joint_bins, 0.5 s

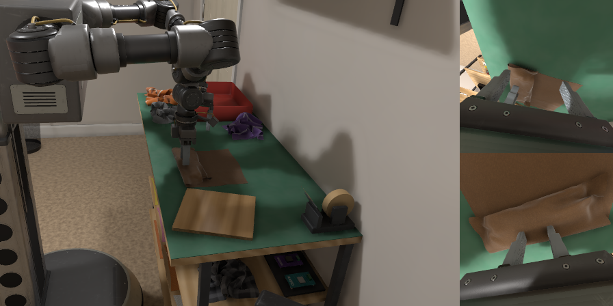R joints 97 1 -118 107 -61 -2 16, 420 -33 29, -1 0 -100, -3 -100 0, 39. L joints 93 31 -110 105 -51 13 75, 478 118 75, -14 -41 -90, 99 -2 -14, 91. Torso joints 675. Base. Camera 212 -1134 608, 28 85 -44, 96 -27 8

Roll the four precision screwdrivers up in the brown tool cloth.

128 129 127 119 129 132 120 90 128 128 128 128 128 128 128 210 128 128 128 128
